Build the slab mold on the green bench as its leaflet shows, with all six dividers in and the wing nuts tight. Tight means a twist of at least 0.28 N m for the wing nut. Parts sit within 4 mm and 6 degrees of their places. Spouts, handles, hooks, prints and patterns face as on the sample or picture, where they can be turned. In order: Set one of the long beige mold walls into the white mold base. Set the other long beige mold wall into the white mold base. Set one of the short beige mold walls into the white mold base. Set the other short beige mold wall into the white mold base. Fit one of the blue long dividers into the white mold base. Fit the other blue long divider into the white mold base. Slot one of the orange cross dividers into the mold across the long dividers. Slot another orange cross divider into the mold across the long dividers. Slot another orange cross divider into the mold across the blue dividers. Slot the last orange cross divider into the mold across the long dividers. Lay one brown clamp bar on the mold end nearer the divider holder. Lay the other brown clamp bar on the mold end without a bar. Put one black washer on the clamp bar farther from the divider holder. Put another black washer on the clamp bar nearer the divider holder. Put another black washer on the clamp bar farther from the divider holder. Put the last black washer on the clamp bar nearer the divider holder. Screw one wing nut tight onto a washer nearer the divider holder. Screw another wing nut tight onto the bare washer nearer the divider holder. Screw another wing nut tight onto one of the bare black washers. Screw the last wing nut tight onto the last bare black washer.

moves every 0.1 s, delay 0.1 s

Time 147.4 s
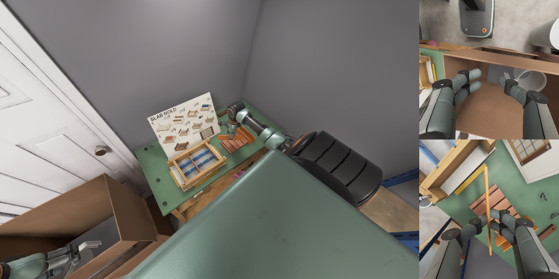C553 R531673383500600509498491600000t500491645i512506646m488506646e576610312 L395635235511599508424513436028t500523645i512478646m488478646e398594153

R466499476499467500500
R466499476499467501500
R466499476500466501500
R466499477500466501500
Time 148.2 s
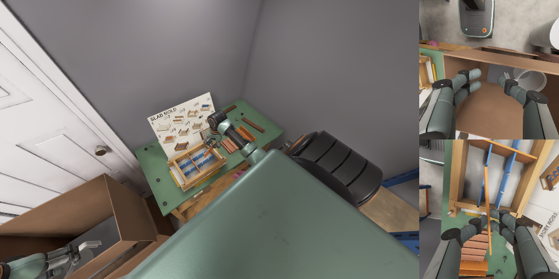C553 R503672364492600505418491556000t500491645i512506646m488506646e559622301 L395635235511599508424513436028t500523645i512478646m488478646e399594153

R466500476500466500500
R467499477500466500500
R467499478500466500500
R468499478499467500500
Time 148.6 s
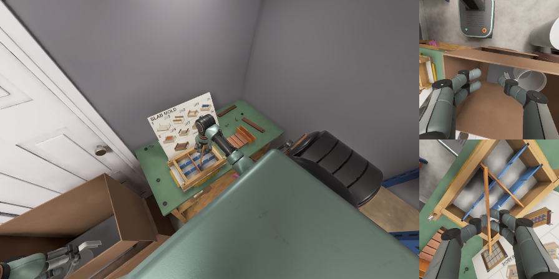C553 R488672355491600501401491511000t500491645i512506646m488506646e546626295 L395635235511599508424513436028t500523645i512478646m488478646e399594153

R467500477499467501500
R466499477500466501500
R467501477500467500500
R471503480500470500500
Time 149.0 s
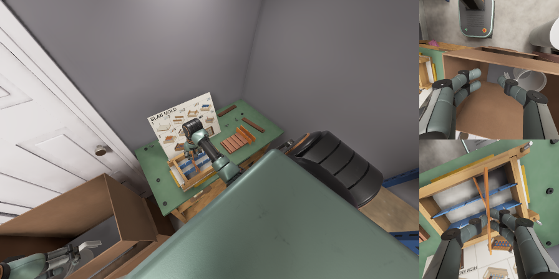C553 R474672346491599496407490465000t500491645i512506646m488506646e531627288 L395635235511599508424513436028t500523645i512478646m488478646e399594153

R480510485500479500500
R490514493500489501500
R499511498500496501500
R502504500
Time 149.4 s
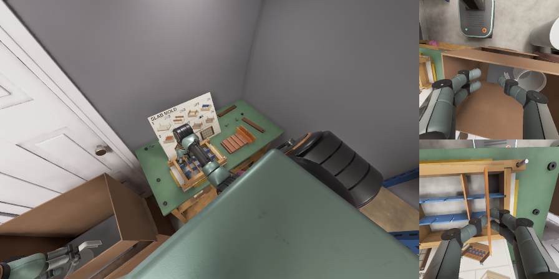C553 R467677341493599493419490442000t500491645i512506646m488506646e523626284 L395635235511599508424514436028t500523645i512478646m488478646e399594153

hold
hold
hold
R500501499
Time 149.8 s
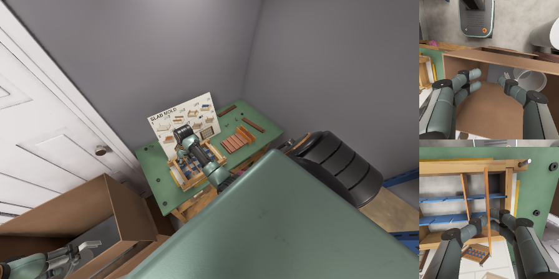C553 R467678341492599493419490442000t500491645i512506646m488506646e522626284 L395635235511599508424513436028t500523645i512478646m488478646e399594153

R500502499501499500500
R501504499
R502504499
R502505500
